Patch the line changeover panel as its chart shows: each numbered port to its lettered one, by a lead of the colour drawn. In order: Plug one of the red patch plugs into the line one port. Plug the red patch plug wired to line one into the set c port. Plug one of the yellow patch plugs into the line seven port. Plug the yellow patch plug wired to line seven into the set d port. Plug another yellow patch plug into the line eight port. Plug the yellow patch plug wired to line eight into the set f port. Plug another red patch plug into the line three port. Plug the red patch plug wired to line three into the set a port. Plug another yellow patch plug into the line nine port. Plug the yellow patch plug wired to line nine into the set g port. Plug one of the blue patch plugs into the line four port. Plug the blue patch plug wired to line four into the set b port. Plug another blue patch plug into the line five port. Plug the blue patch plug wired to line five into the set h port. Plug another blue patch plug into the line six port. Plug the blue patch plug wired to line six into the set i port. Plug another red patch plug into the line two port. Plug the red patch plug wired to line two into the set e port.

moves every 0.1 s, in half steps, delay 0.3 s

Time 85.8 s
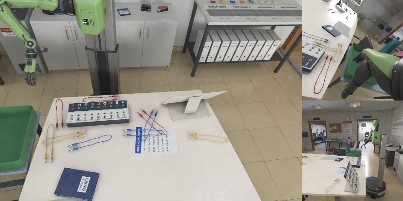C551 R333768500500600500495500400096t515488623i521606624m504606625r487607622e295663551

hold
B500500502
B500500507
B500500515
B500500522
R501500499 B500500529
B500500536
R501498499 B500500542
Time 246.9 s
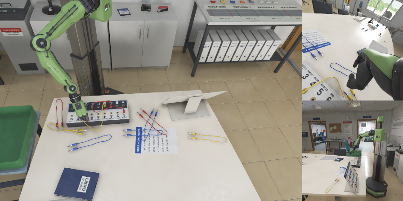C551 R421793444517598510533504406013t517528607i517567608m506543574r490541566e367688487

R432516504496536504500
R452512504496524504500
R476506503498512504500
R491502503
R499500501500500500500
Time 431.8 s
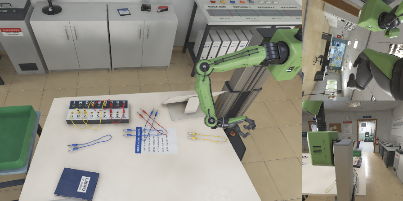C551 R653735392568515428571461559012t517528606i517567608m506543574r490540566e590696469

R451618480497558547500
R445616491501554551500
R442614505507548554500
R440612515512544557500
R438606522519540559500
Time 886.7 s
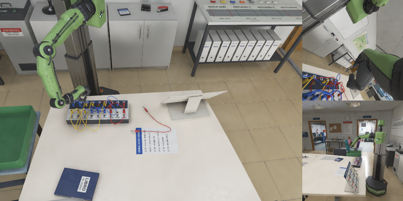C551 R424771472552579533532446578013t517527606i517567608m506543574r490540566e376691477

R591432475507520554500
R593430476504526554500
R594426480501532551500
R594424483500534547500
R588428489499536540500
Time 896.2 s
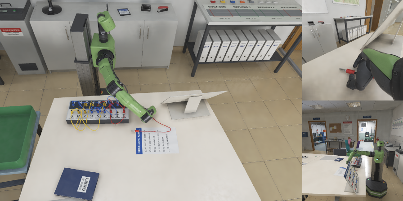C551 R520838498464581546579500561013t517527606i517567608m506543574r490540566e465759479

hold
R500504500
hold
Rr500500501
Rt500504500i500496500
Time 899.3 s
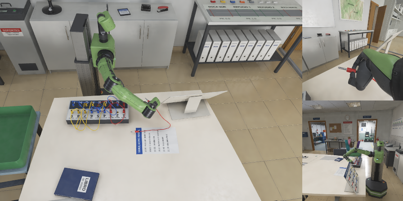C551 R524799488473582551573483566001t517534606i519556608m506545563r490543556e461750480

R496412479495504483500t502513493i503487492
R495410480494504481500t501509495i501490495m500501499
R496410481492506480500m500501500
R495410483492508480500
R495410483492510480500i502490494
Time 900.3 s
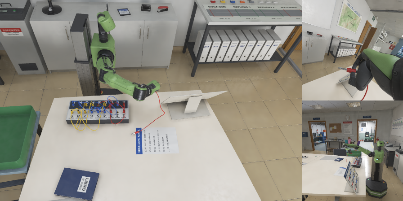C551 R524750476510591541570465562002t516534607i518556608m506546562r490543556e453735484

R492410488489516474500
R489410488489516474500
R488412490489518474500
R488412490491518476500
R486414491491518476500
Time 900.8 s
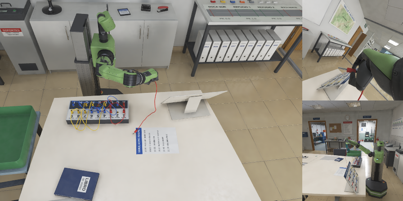C551 R523725472536589528569454556002t516534607i518556608m506546562r490543556e448727488

R485422492491516476500
R485430492491514478500
R486440494494512481500
R487448498496510484500
R487458498496508487500
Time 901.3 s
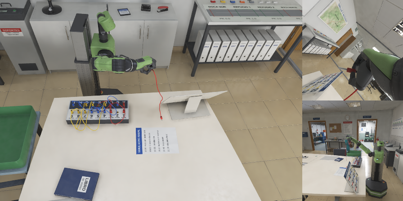C551 R519702469559580513566443550002t516534607i519556608m506546562r490543556e443720492

R490468498496508490500
R496482498
hold
hold
hold
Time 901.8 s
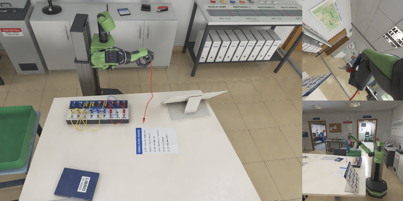C551 R517690467569573505563438546002t516534607i519556608m506546562r490543556e440717495

hold
Rt500509495
hold
hold
hold
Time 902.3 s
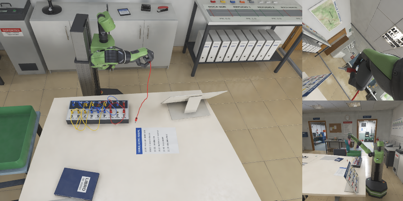C551 R517690467569572504563437546002t516534607i519556608m506546562r490543556e440716496

hold
hold
hold
hold
hold
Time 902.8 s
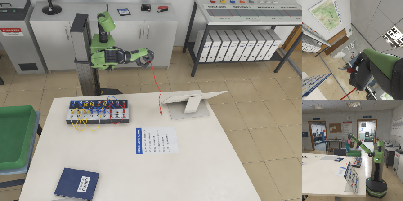C551 R517690467569572504563437546002t515534607i519556608m506546562r490543556e440716496

hold
hold
hold
hold
hold
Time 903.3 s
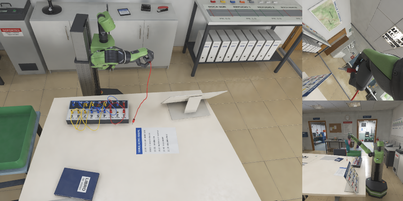C551 R517690467569572504563437546002t515534607i519556608m506546562r490543556e440716496

hold
hold
hold
hold
hold
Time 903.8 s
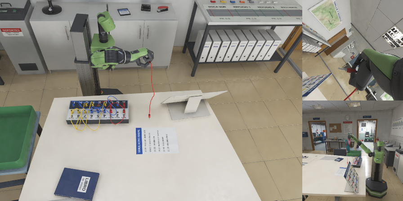C551 R517690467569572504563437546002t515534607i519556608m506546562r490543556e440716496

hold
hold
hold
hold
hold
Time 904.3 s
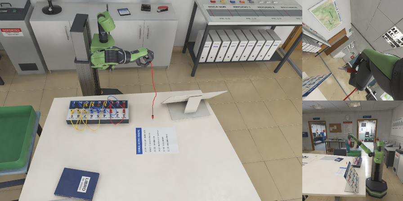C551 R517690467569572504563437546002t515534607i519556608m506546562r490543556e440716496

hold
hold
hold
Ri502489493
hold
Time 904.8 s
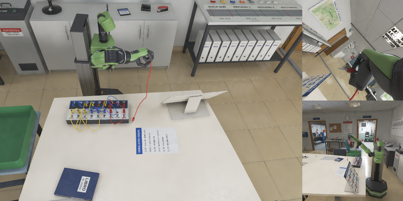C551 R517690467569572504563437546002t515534607i519556608m506546562r490543556e440716496

hold
hold
hold
hold
hold
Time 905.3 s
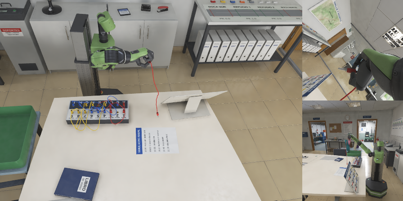C551 R517690467569572504563437546002t515534607i519556608m506546562r490543556e440716496

hold
hold
hold
hold
hold
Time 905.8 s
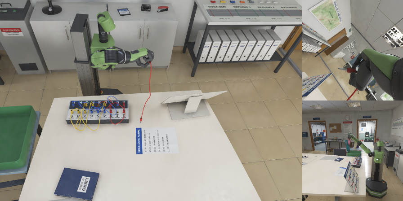C551 R517690467569572504563437546002t515534607i519556608m506546562r490543556e440716496

hold
hold
hold
hold
hold
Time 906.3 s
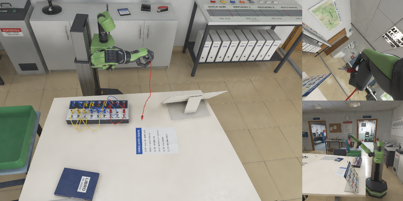C551 R517690467569572504563437546002t515534607i519556608m506546562r490543556e440716496

hold
Rt500508496
hold
hold
hold
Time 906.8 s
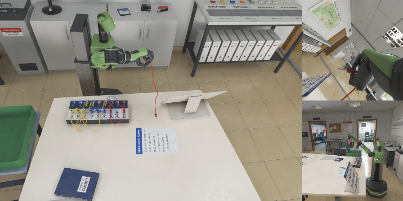C551 R517690467569572504563437546002t515534607i519556608m506546562r490543556e440716496

hold
hold
hold
hold
hold
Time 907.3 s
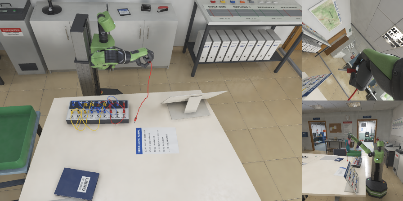C551 R517690467569572504563437546002t514534607i519556608m506546562r490543556e440716496

hold
hold
hold
hold
hold
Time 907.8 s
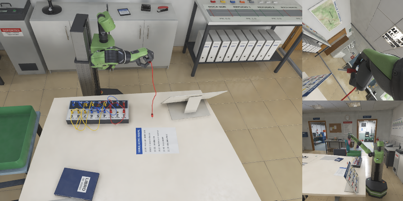C551 R517690467569572504563437546002t514534607i519556608m506546562r490543556e440716496

hold
hold
hold
hold
hold
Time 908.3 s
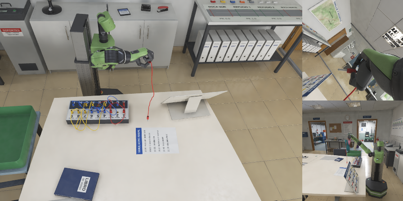C551 R517690467569572504563437546002t514534607i519556608m506546562r490543556e440716496

hold
hold
hold
hold
hold
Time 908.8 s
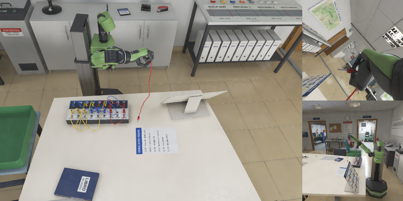C551 R517690467569572504563437546002t514534607i519556608m506546562r490543556e440716496

hold
hold
hold
hold
hold
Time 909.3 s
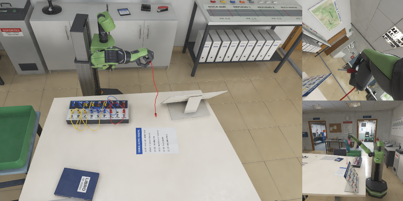C551 R517690467569572504563437546002t514534607i519556608m506546562r490543556e440716496

hold
hold
hold
hold
hold
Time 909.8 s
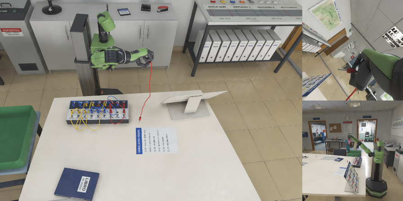C551 R517690467569572504563437546002t514534607i519556608m506546562r490543556e440716496

hold
hold
hold
hold
hold
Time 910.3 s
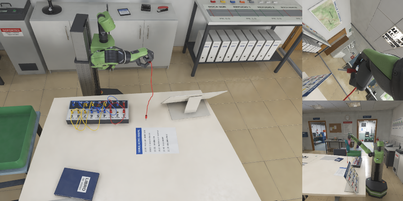C551 R517690467569572504563437546002t514534607i519556608m506546562r490543556e440716496

hold
hold
hold
hold
Rt502509495
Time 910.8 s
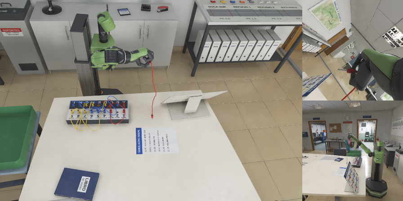C551 R517690467569572504563437546002t514534607i519556608m506546562r490543556e440716496

hold
hold
hold
hold
hold
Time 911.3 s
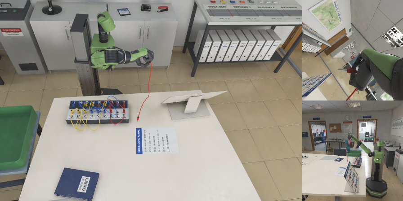C551 R517690467569572504563437546002t514534607i519556608m506546562r490543556e440716496

hold
hold
hold
hold
hold
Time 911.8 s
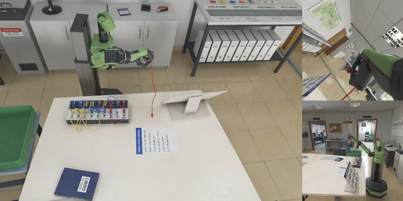C551 R517690467569572504563437546002t514534607i519556608m506546562r490543556e440716496

hold
hold
hold
hold
hold
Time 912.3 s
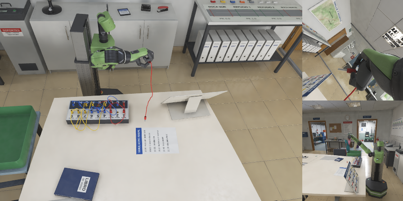C551 R517690467569572504563437546002t514534607i519556608m506546562r490543556e440716496

hold
hold
hold
hold
hold
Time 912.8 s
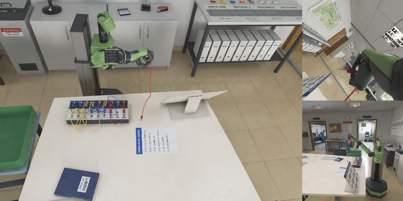C551 R517690467569572504563437546002t514534607i519556608m506546562r490543556e440716496

hold
hold
hold
hold
hold
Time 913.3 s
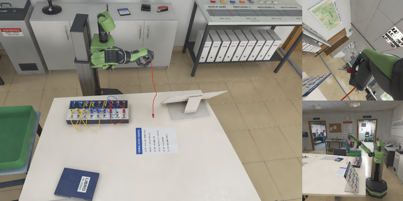C551 R517690467569572504563437546002t514534607i519556608m506546562r490543556e440716496

hold
hold
hold
hold
hold
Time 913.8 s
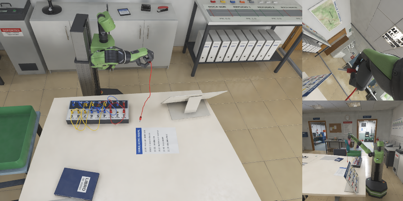C551 R517690467569572504563437546002t514534607i519556608m506546562r490543556e440716496

hold
hold
hold
hold
hold
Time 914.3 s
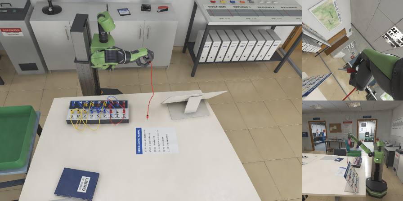C551 R517690467569572504563437546002t514534607i519556608m506546562r490543556e440716496

hold
hold
hold
hold
R500496500e499496499
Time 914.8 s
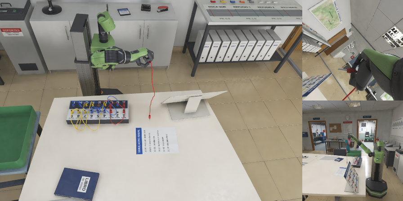C551 R517690467569572504563437546002t514534607i519556608m506546562r490543556e440716496

R500492500e499490499
R500486500e499486499
R499480501e500480500
R499472501e500474500
R500466500e500466500
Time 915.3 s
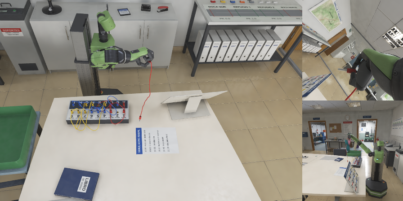C551 R517689467569572505563437546002t514534607i519556608m506546562r490543556e440715496

R501460501e500460500
R501454501e500458500
R500448500e500454503
R500444500e500452503
R500448500e500454503
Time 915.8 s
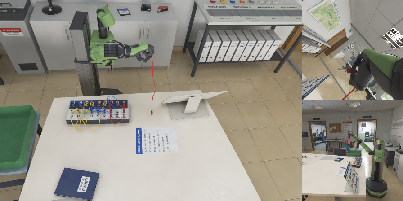C551 R517680467569573505563438546002t514534607i519556608m506546562r490543556e440707496

R501452499e500456500
R501452499e500456500
R501454499e500456500
R500454500e500456500
R501454499e500458500
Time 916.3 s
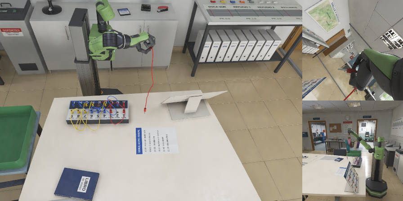C551 R516666467569572504563437546002t514534607i519556608m506546562r490543556e440694496

R501454499e500456500
R503454500e500456500
R501452501e500456500
R500452500e499456501
R500452500e500456500
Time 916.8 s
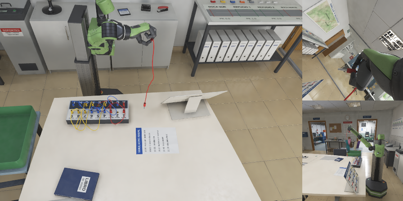C551 R517654467569572504563437546002t514534607i519556608m506546562r490543556e440682496

R501452499e500456500
R501450499e500456500
R500454500e500456500
R500454500e500458500
R501454499e500458500
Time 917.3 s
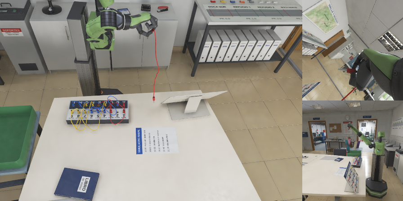C551 R517641467569572504563437546002t514534607i519556608m506546562r490543556e440670496

R501454499e500456500
R500450500e499456501
R500452500e499456501
R500454500e500456500
R501454499e500456500
